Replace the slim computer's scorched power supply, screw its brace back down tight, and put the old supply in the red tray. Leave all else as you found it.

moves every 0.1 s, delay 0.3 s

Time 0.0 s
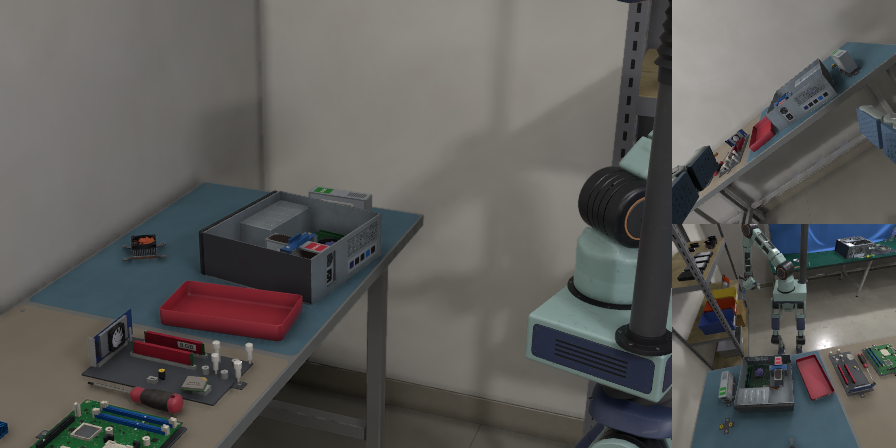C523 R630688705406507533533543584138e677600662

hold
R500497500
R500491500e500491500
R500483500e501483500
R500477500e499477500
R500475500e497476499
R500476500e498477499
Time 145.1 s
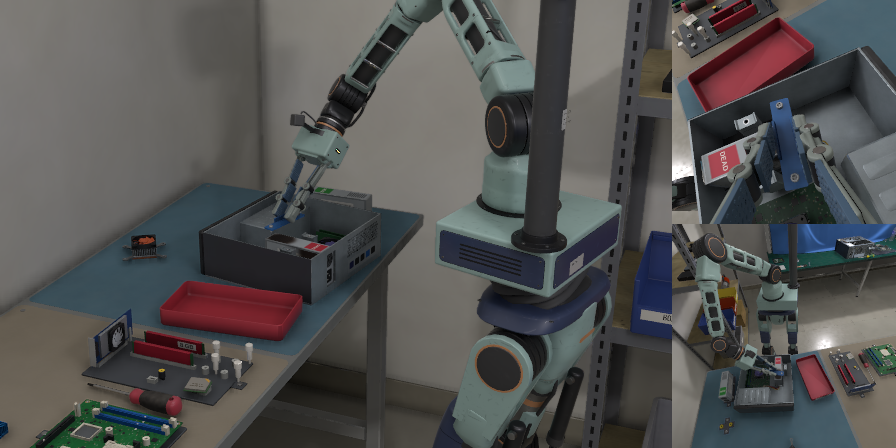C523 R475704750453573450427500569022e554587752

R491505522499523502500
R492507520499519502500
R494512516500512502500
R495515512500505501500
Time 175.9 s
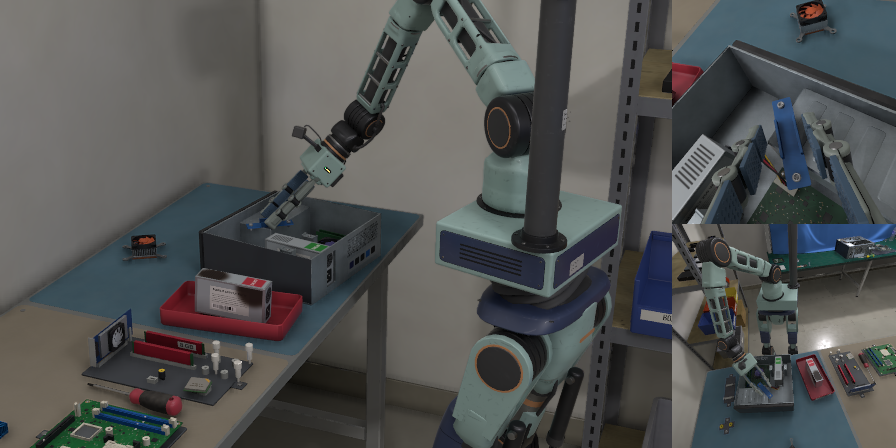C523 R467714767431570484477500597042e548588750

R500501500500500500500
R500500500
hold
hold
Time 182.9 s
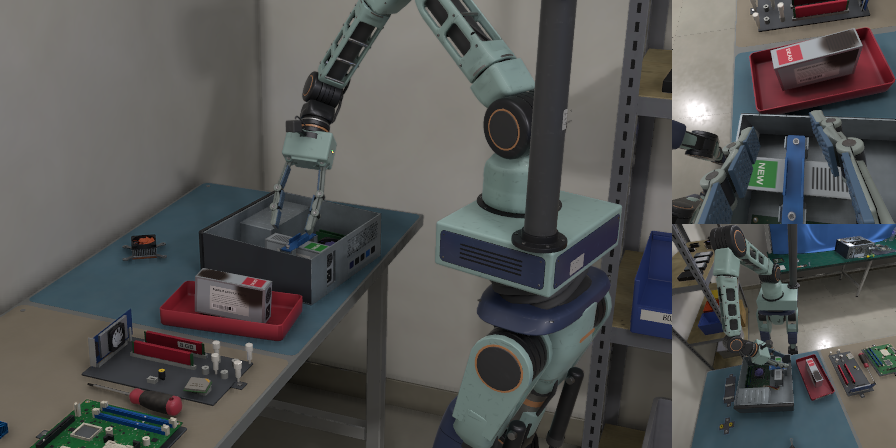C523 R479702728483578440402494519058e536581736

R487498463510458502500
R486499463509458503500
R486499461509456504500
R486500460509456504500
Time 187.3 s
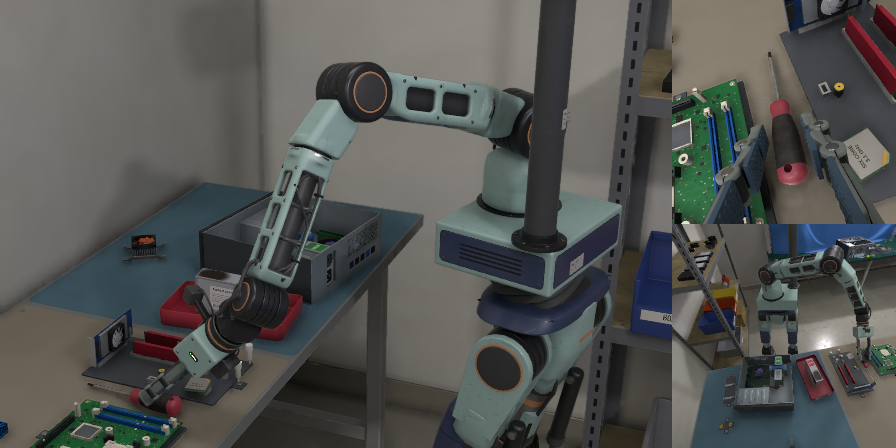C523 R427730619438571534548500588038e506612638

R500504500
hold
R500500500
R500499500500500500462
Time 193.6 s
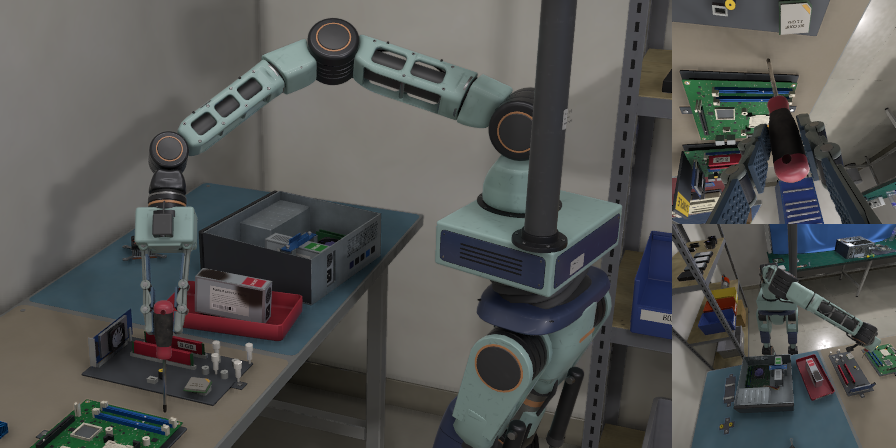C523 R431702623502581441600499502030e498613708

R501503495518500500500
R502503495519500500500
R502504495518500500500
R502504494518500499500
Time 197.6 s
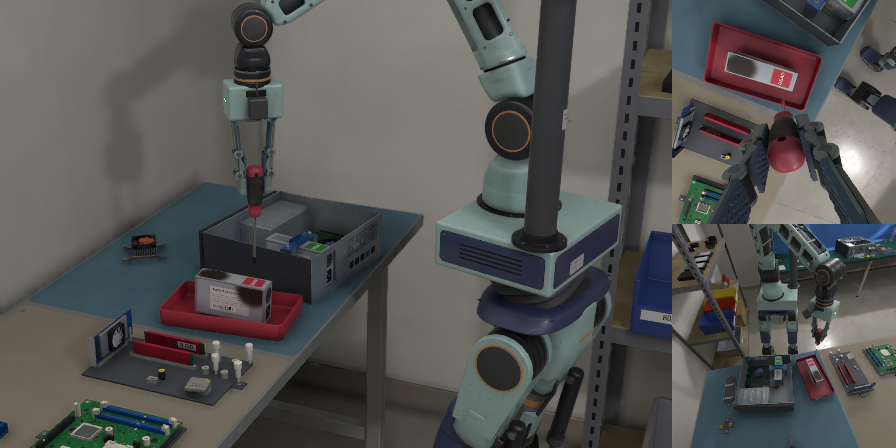C523 R465666692499600500596501528029e542559703

R524500553501496499500
R523501552501496499500
R523501552501496500500
R522500549501497500500e514501514
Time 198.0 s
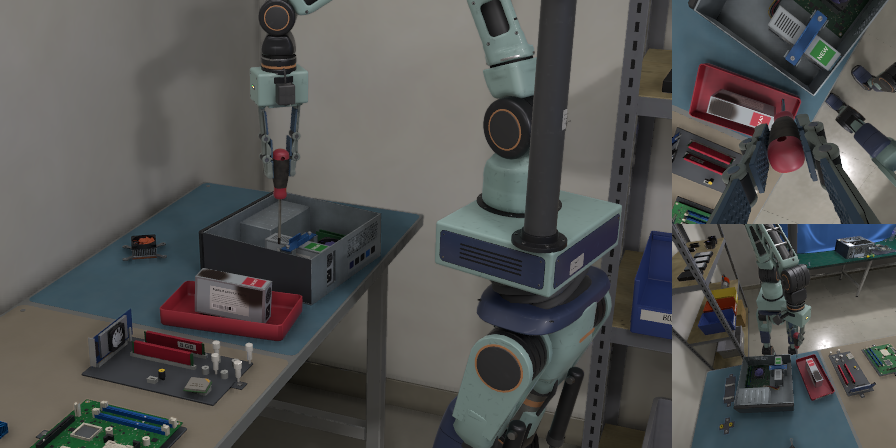C523 R475667715500600500594501533029e552556707

R520500543500497500500e511502514
R514501531
R508501519501499500500
R503500508
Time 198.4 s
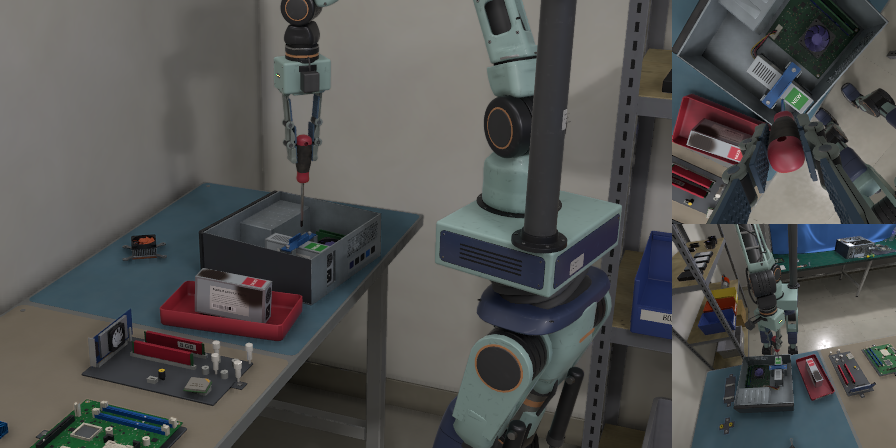C523 R485667737500600500592500538029e558556712

hold
hold
hold
R500504502500497500500
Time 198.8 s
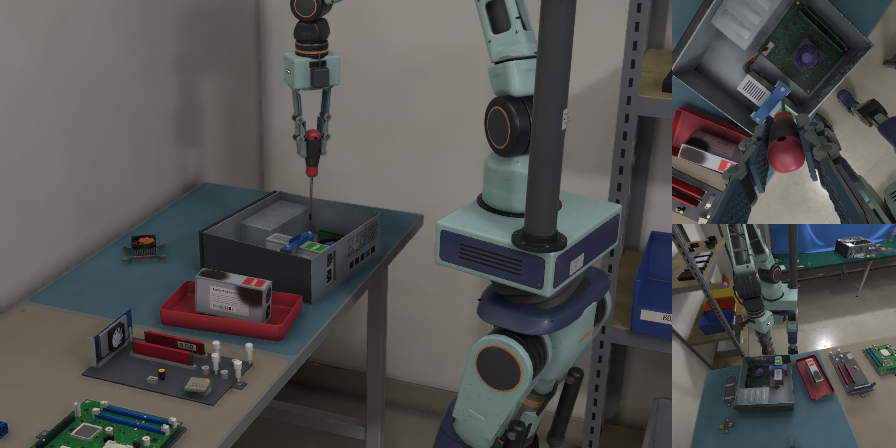C523 R489667744500600500592500540029e560556715

R499508504500494500500
R499514505500491500500
R499517506500490500500
R499516505500493500500
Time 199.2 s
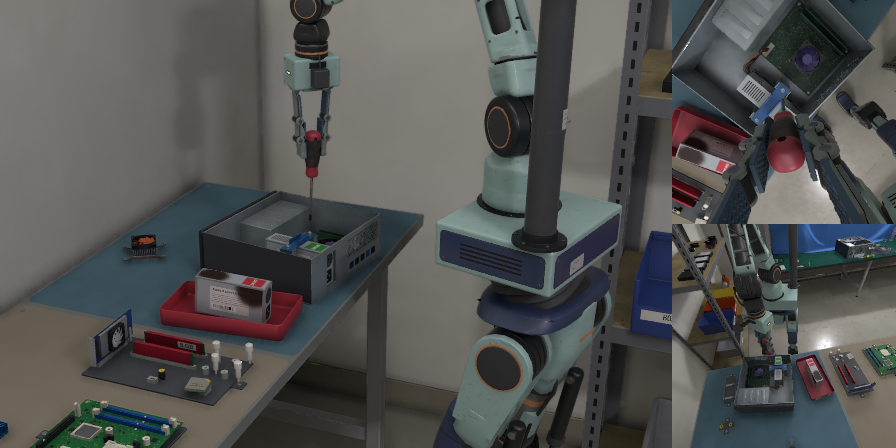C523 R489668744500600500590500543029e560556715

R500511503500496500500
R500507500
R501504499
hold
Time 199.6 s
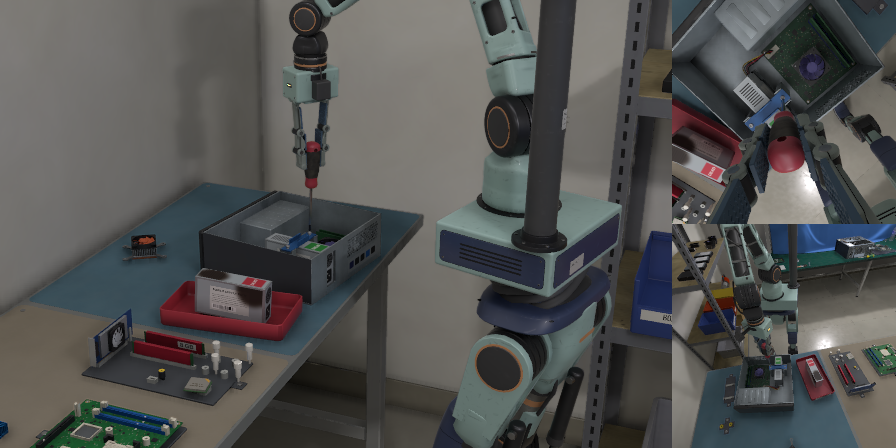C523 R488675747500600500585500553029e558559720

R500503500
hold
hold
R500503499499524500500
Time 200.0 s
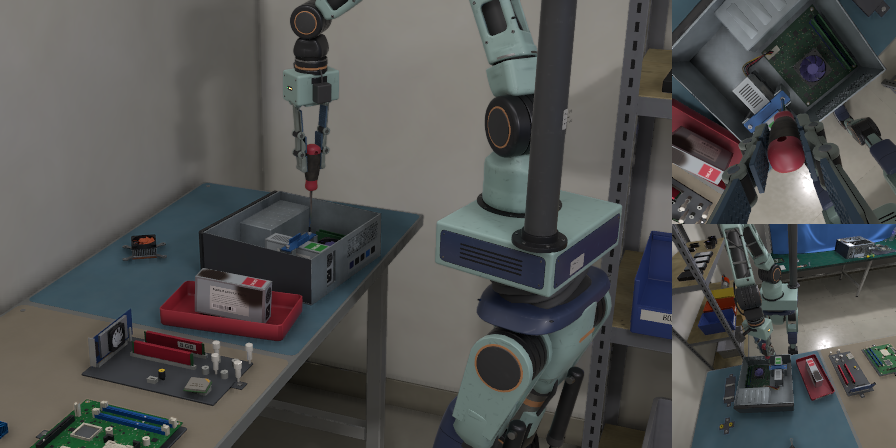C523 R488676747500600501584500554029e558559721

R500504499499548500500
R500504499499557499500
R499504499500557499500
R499504499500558500500
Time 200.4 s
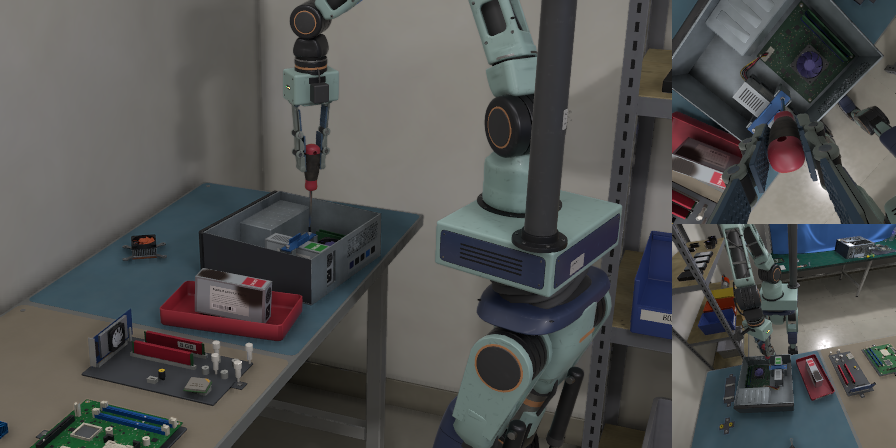C523 R488676747500600500595500533029e557559720

R500504499500558500500
R499504500500557500500
R499504501499559499500
R499504501500559499500
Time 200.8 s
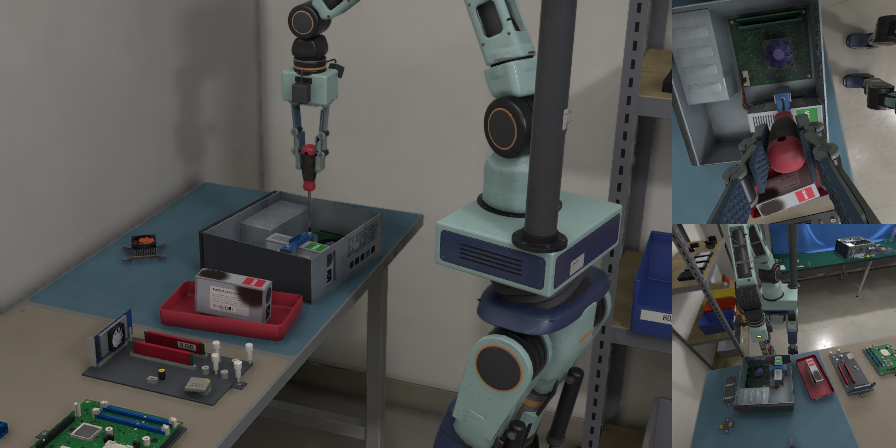C523 R488676746500600500587500451029e554558715

R500504500500558500500
R500504501500558500500
R500504501500558499500
R500504501500558499500
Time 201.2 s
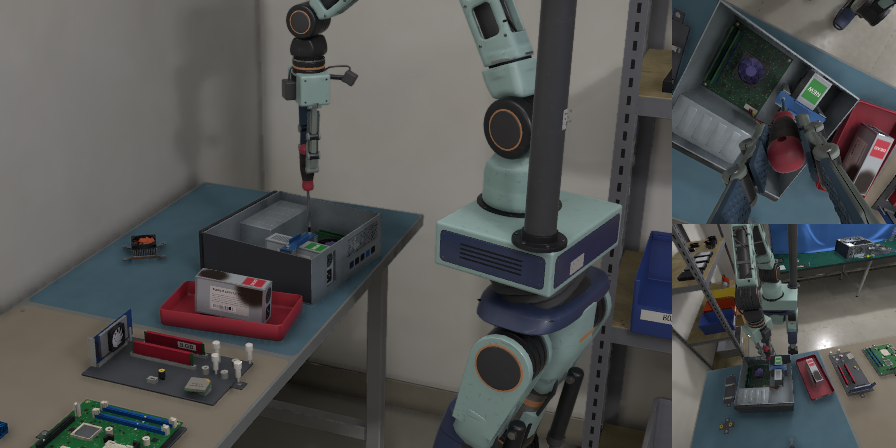C523 R487676746500600500520500402029e551558711

R501504501500558499500
R501504501500558499500
R501504501500558499500
R501504501500558499500
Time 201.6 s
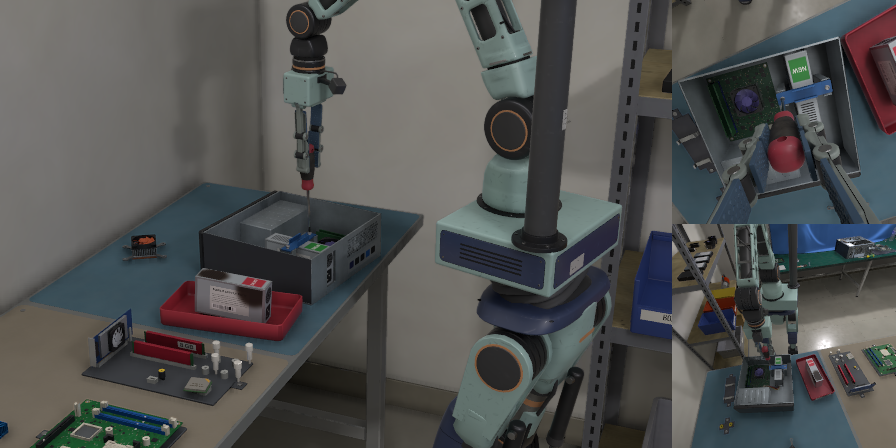C523 R487676747499600500439499421029e549557707

R501504501500558499500
R502504501500559499500
R502504500500559499500
R502504500500558499500
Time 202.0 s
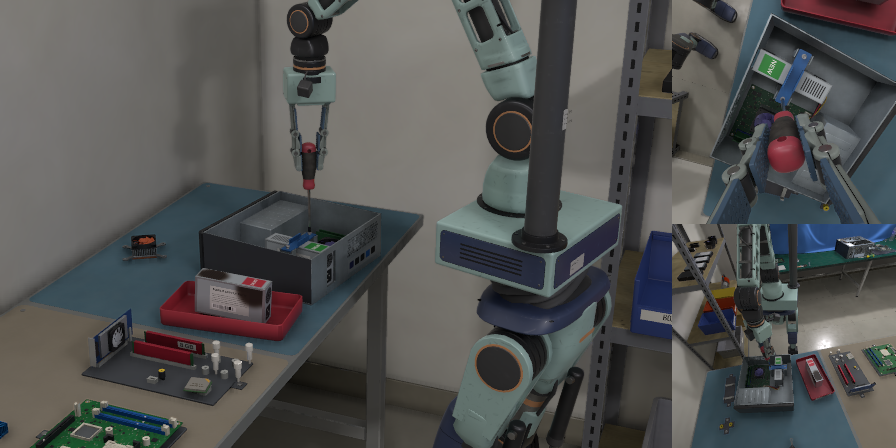C523 R487676747499600500400499493029e546557704

R502504500500558498500
R502504500499557499500
R502504500500558499500
R502504499500559499500
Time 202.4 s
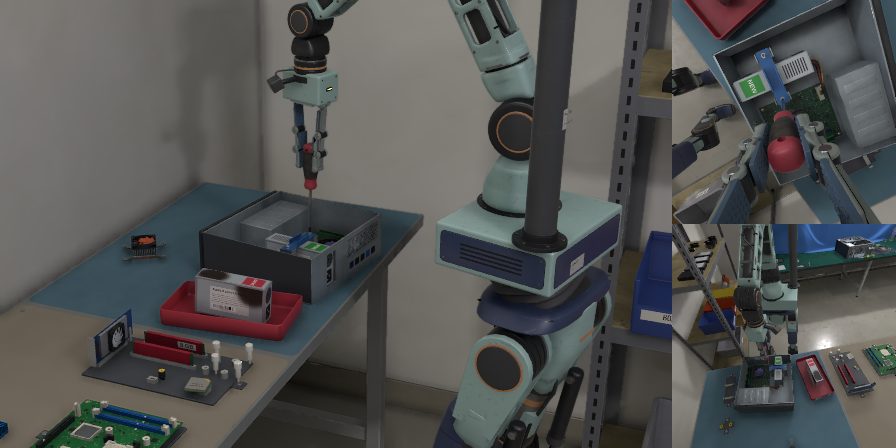C523 R487676747499600500430499571029e544557700

R501503499500554498500
R501499499500529499500
R501495500500499499500
R500494500500471499500
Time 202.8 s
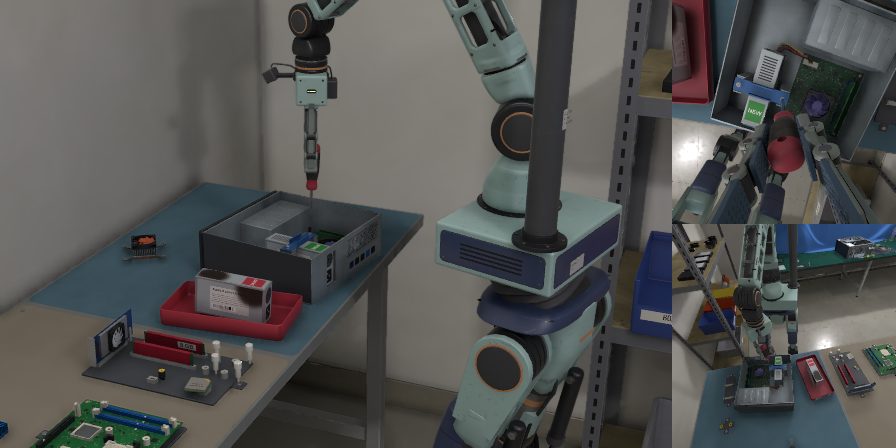C523 R488676747499600500506500600029e541558696

R499497500500452499500
R499500500500444500500
R498499499500443501500
R499499499500443500500
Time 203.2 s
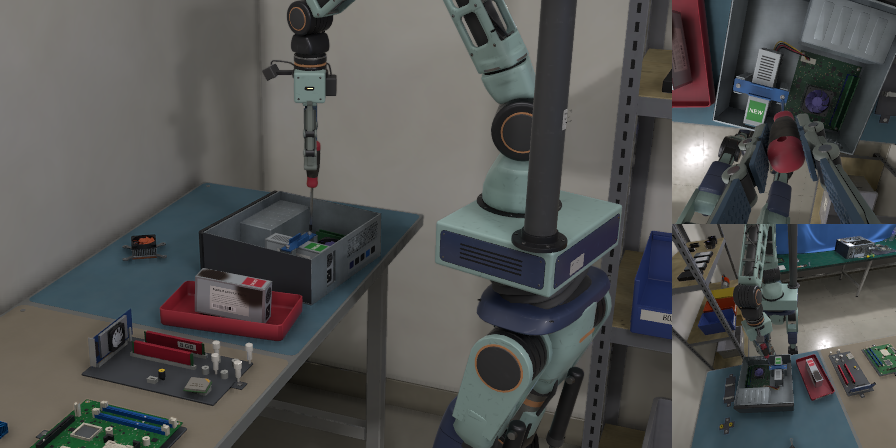C523 R488674747500600500493500600029e541557696

R499499499500443500500
R498499499500442500500
R499499499500443500500
R499500499500442500500
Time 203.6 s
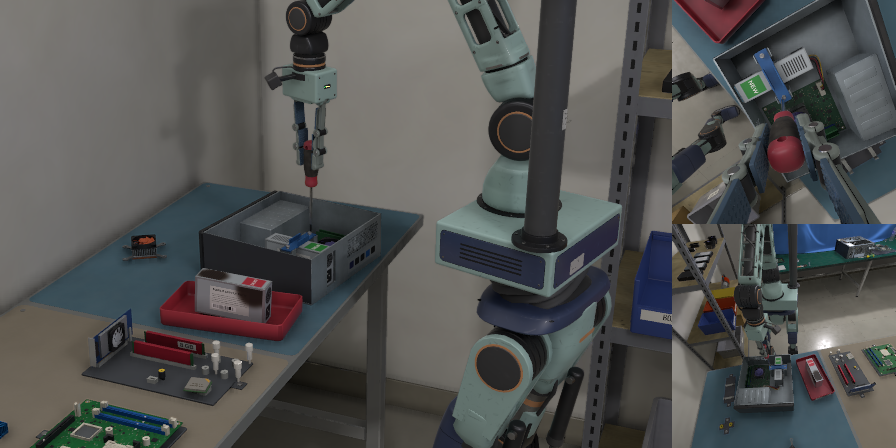C523 R487674747500600500420500560029e544557699

R499500499500442500500
R499500499500442500500
R500499498500443500500
R500499498500443500500
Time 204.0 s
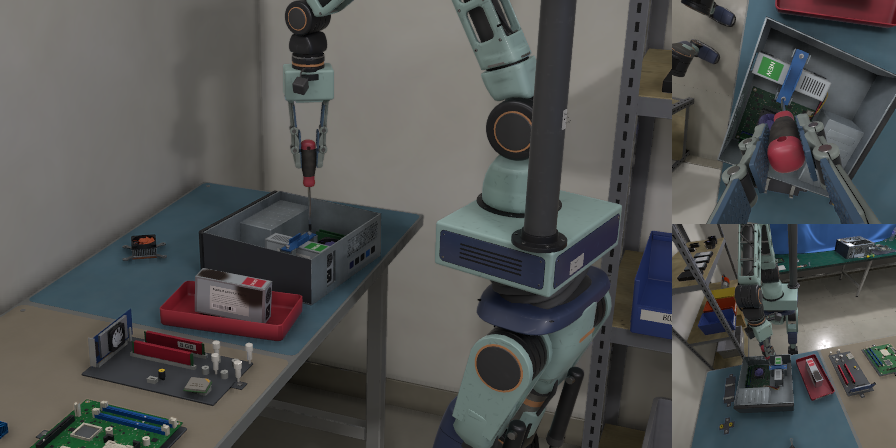C523 R487674746500600500402500479029e546557702

R500499498500442500500
R500500498500443500500
R500500498500444500500
R500500498500443500500
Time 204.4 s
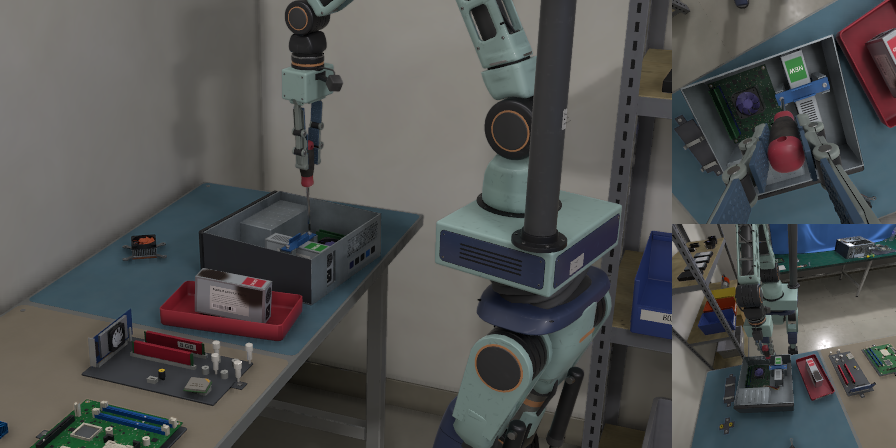C523 R487674746500600500452500412029e549556705

R501500499500442500500
R501500499500443500500
R501499499500442500500
R500499499500443500500
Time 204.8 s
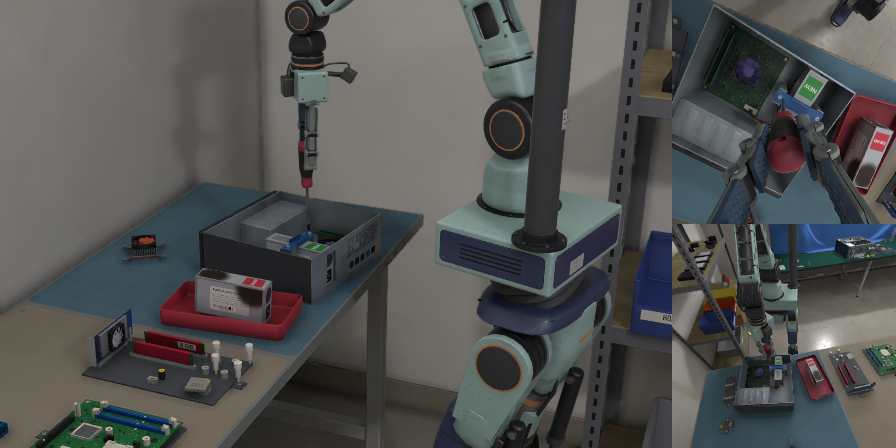C523 R487674745500600500534500406029e551557708

R500499500500446501500e508501511
R500500500500466501500
hold
R500500499
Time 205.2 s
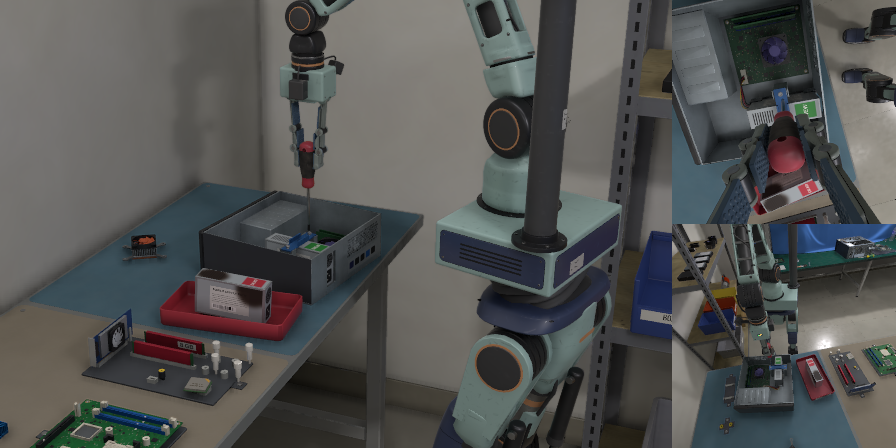C523 R487674744501600500593499464029e553557712

R500499500500500500500
hold
R500500500
hold
